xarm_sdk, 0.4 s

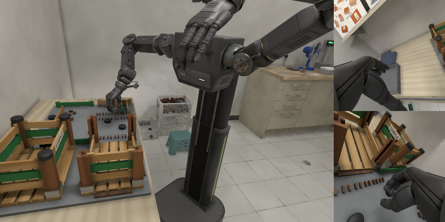R 369 -287 139, 1 0 -100, 100 10 1, 16, tips 12 25 105, 20 54 105, 5 54 105, -9 34 56, -18 33 50. L 490 287 499, 0 0 -100, -100 0 0, 81, tips 13 10 103, 18 -89 104, 3 -90 105, -11 -90 102, -24 -88 86. Base. Camera 813 531 570, -64 -64 -42, -72 69 7
right.set_servo_cartesian([368.5, -287.1, 138.9, 179.4, -0.2, 95.5])
right.set_gripper_position(173)
right.move_thumb(12.5, 24.9, 104.7)
right.move_index(20.5, 53.9, 105.2)
right.move_middle(4.9, 54.0, 105.1)
right.move_ring(-8.6, 33.7, 55.7)
right.move_little(-17.7, 32.9, 49.6)
left.set_servo_cartesian([490.4, 287.3, 499.4, 179.9, 0.0, -90.0])
left.set_gripper_position(850)
left.move_thumb(12.6, 10.3, 103.3)
left.move_index(17.7, -89.0, 104.3)
left.move_middle(3.4, -89.5, 105.2)
left.move_ring(-10.6, -90.1, 102.1)
left.move_little(-23.7, -87.9, 85.7)
base.move(0.0, 0.0, 0.0)

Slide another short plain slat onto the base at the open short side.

right.set_servo_cartesian([309.0, -385.3, 118.3, 180.0, 0.2, 80.5])
right.set_gripper_position(178)
right.move_thumb(12.4, 25.0, 104.7)
right.move_index(20.4, 53.9, 105.2)
right.move_middle(4.8, 53.6, 105.0)
right.move_ring(-8.7, 33.5, 54.9)
right.move_little(-17.3, 32.9, 49.5)
left.set_servo_cartesian([490.6, 287.6, 499.3, 179.9, 0.0, -90.0])
base.move(0.1, -0.1, 0.0)
